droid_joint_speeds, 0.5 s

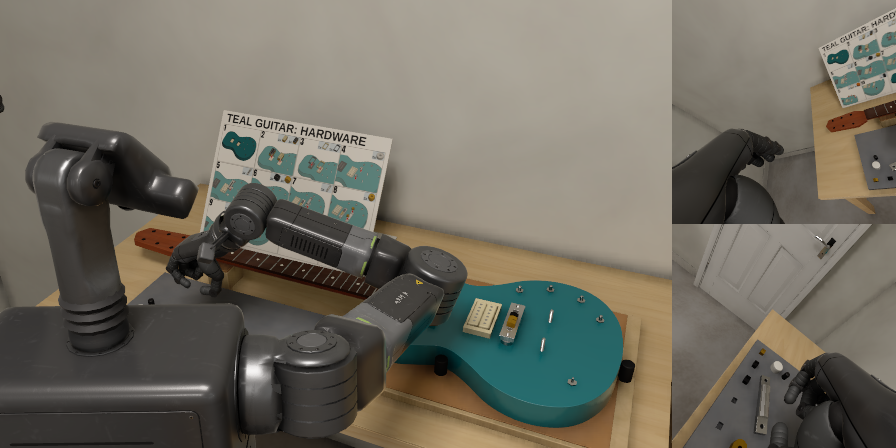R joints 81 34 -69 112 75 -64 10, 448 6 105, 5 9 -100, 41 91 10, 11, tips 18 29 107, 17 66 108, 6 44 74, -10 40 66, -22 39 60. L joints 137 51 -67 94 95 -116 46, 390 270 460, 1 -1 -100, -100 0 -1, 96, tips 15 12 123, 21 -106 124, 4 -106 125, -13 -107 122, -28 -104 102. Torso joints 228. Base. Camera -529 -263 817, 86 2 -51, 1 -100 -2

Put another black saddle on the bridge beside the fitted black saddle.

[-0.08, -0.45, -0.21, -0.35, -0.30, 0.14, 0.11, 0.88, 0.000, 0.000, 0.000, 0.000, 0.000, 0.000, 0.000, 0.000, 0.000, 0.000, 0.000, 0.000, 0.000, 0.000, 0.000, 0.01, -0.01, 0.00, 0.00, 0.00, 0.00, 0.00, 0.00, 0.000, 0.000, 0.000, 0.000, 0.000, 0.000, 0.000, 0.000, 0.000, 0.000, 0.000, 0.000, 0.000, 0.000, 0.000, -0.001, 0.000, 0.000, 0.000]
